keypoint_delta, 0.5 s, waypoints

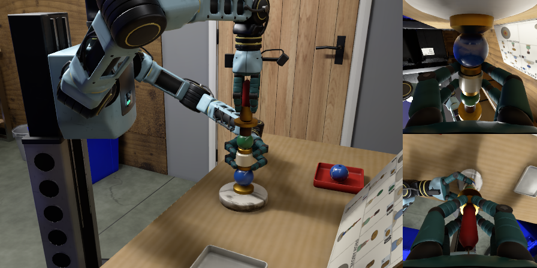R 106 237 833, 0 100 0, -21 0 -98, 5, tips 19 -11 131, 19 10 130, -19 10 130, -19 -11 130. L 106 380 837, -22 -1 -98, 98 0 -22, 29, tips 19 25 130, 19 -21 129, -19 -25 130, -19 27 130. Base. Camera 495, 0 35 94, 100 1 0

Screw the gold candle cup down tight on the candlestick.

R500500499478501515520501487t500492500i500508501m500507501r500493501 L500501500486501503515501497t500491498i500516494m500522492r500478493 B500500500
